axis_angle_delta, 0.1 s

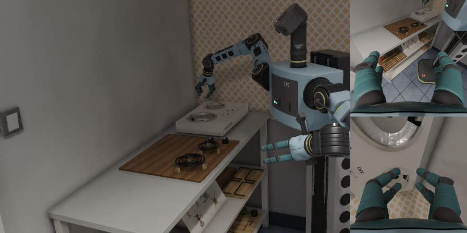R 167 -797 180, 7 -37 -93, 77 -57 29, 31, tips 19 -24 132, 19 23 131, -19 24 131, -19 -24 131. L 360 421 304, 5 -90 -43, -100 -5 -2, 112, tips 19 66 131, 19 -66 131, -19 -66 131, -19 66 131. Base. Camera 940 1387 775, -25 -92 -30, -96 28 -9

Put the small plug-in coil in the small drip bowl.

right position: 0.1 0.0 0.0; gripper: 3.0; thumb: 0.0 0.0 0.0; index: 0.0 0.0 0.0; middle: 0.0 0.0 -0.1; ring: 0.0 0.0 -0.1
left position: 0.0 0.0 0.0
base: 3.3 4.3 -0.1
